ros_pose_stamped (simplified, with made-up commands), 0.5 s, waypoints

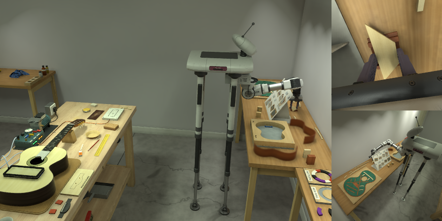R 703 330 25, 0 0 -100, 100 0 0, 42. Base. Camera -15 -2491 1256, -16 89 -43, 99 17 -1
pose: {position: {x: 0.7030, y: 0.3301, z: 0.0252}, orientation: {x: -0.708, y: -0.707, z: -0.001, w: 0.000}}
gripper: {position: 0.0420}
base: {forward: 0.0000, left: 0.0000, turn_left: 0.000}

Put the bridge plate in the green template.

pose: {position: {x: 0.7018, y: 0.3321, z: 0.0989}, orientation: {x: -0.711, y: -0.704, z: -0.002, w: 0.000}}
gripper: {position: 0.0323}
